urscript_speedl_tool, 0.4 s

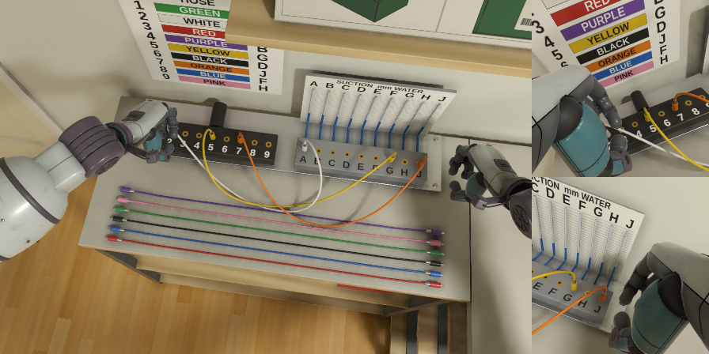R 403 942 340, -26 97 5, 15 -1 99, 2, tips 24 42 133, 27 75 135, 9 54 93. L -217 923 423, 24 97 -4, -13 0 -99, 3, tips 24 -41 133, 27 -75 136, 8 -54 93. Base. Camera 1094, -1 94 35, 100 1 0

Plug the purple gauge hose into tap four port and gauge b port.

speedl(in_tool([-0.018, -0.113, 0.041, 0.01, -0.70, -0.01]), a=5) # right
rq_move(249) # right
set_thumb([0.000, 0.000, 0.000]) # right
set_index([0.000, 0.000, 0.000]) # right
set_middle([0.000, 0.000, 0.000]) # right
speedl(in_tool([-0.187, 0.103, 0.029, -0.01, -0.68, 0.00]), a=5) # left
rq_move(249) # left
set_thumb([0.000, 0.000, 0.000]) # left
set_index([0.000, 0.000, 0.000]) # left
set_middle([0.000, 0.000, 0.000]) # left
set_base([0.000, 0.000, 0.000])
